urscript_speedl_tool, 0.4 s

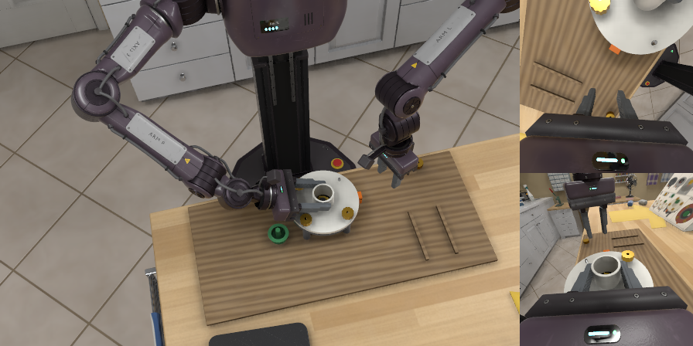R 40 1254 708, 93 34 14, 15 0 -99, 50. L 198 1257 756, 0 100 0, -54 0 84, 40. Base. Camera 1366, -7 85 52, 100 8 0

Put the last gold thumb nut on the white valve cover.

speedl(in_tool([0.000, 0.000, 0.001, 0.00, 0.00, 0.00]), a=5) # right
rq_move(163) # right
speedl(in_tool([-0.141, 0.014, 0.038, 0.00, -0.01, -1.79]), a=5) # left
rq_move(163) # left
set_base([0.000, 0.000, 0.000])
